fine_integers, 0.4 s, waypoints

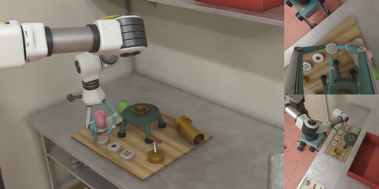R 458 24 47, 6 3 -100, 89 45 6, 48, tips 0 -32 198, 26 15 198, -26 14 198. Camera -252 -1180 873, 55 71 -44, 77 -64 -8
45833,2371,4721,16248,26479,794,4814,0,-3245,19803,2572,1456,19773,-2560,1447,19775

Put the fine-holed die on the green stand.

45856,2531,2303,16429,26776,-10,6569,0,-3919,19955,3415,1927,19926,-3400,2016,19928
